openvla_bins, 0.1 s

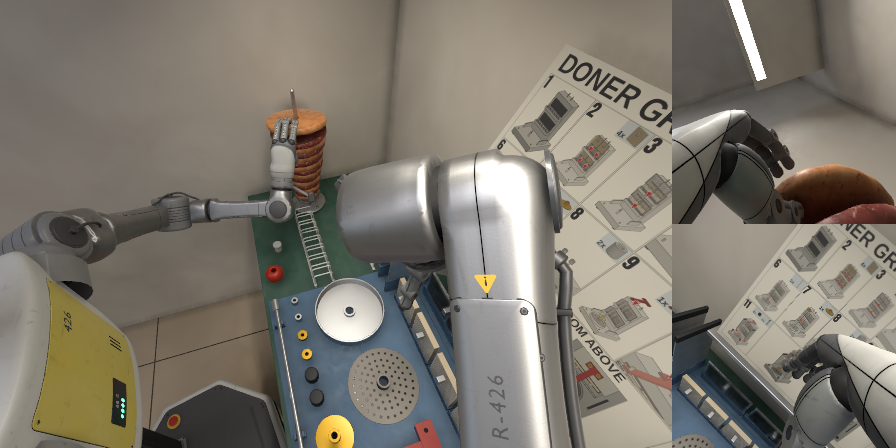R 142 75 443, 4 66 75, 88 -37 28, 104, tips 9 -10 133, 25 112 135, 7 113 135, -11 113 131. L -124 -272 925, 8 -85 52, -1 52 85, 36, tips 14 -22 135, 25 -74 135, 7 -74 135, -11 -74 131. Base. Camera 899, -4 -66 -75

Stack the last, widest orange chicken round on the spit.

128 128 128 128 128 128 255 128 128 128 128 128 128 128 128 128 128 128 128 128 135 124 128 128 128 45 128 128 128 128 128 128 128 128 128 128 128 128 128 128 128
